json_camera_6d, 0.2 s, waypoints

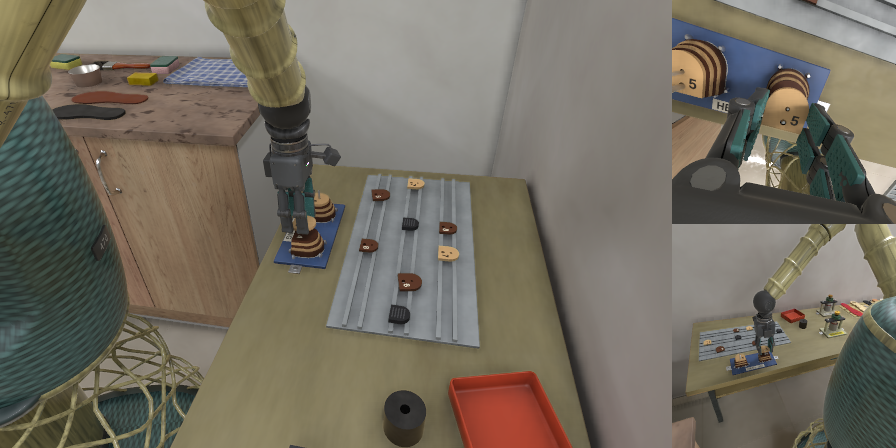R -73 -15 861, 4 79 61, -20 60 -77, 43. Base. Camera 591, -4 -79 -61
{"arm": {"position": [-0.073, -0.015, 0.861], "rotation": [0.979, 0.086, -0.185, -0.199, 0.601, -0.774], "gripper": 0.043}, "base": [0.000, 0.000, 0.000]}

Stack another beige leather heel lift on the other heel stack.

{"arm": {"position": [-0.072, -0.013, 0.862], "rotation": [0.979, 0.085, -0.186, -0.200, 0.602, -0.773], "gripper": 0.037}, "base": [0.000, 0.000, 0.000]}
